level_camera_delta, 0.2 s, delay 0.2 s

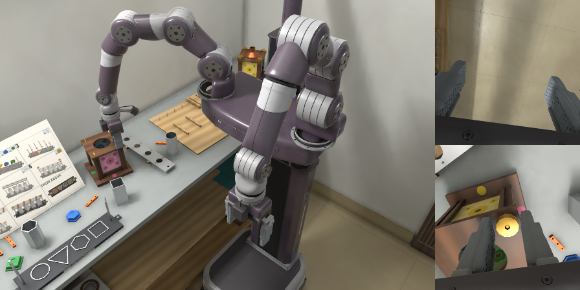R -402 946 1130, 0 100 0, 47 0 -88, 33. L 69 776 585, 0 100 0, 75 0 -66, 94. Base. Camera 1108, -1 65 76, 100 1 0

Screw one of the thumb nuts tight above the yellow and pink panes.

R500499499500392500500 L500500500500500500500 B500500500
